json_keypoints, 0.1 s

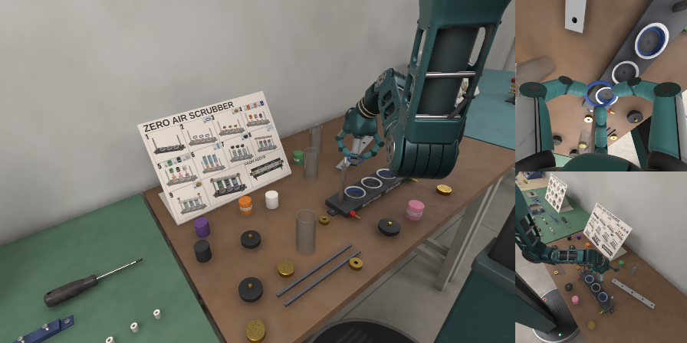R 327 -184 904, 0 1 -100, -100 -2 0, 41, tips 0 -31 136, 24 14 137, -24 14 137. Base. Camera -113 436 1336, 72 -45 -53, -57 -82 -8
{"arm": {"points": [326.4, -185.0, 1024.1, 357.4, -183.0, 904.2, 296.0, -184.0, 904.0], "thumb": [0.0, -30.7, 136.2], "index": [24.2, 14.0, 136.5], "middle": [-24.5, 14.1, 136.7]}, "base": [0.0, 0.0, 0.000]}

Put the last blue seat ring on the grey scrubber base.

{"arm": {"points": [295.0, -205.2, 986.0, 318.3, -207.7, 866.0, 271.8, -202.7, 866.0], "thumb": [0.0, -27.9, 135.1], "index": [19.4, 11.7, 134.5], "middle": [-18.6, 10.8, 134.0]}, "base": [0.0, 0.0, 0.001]}
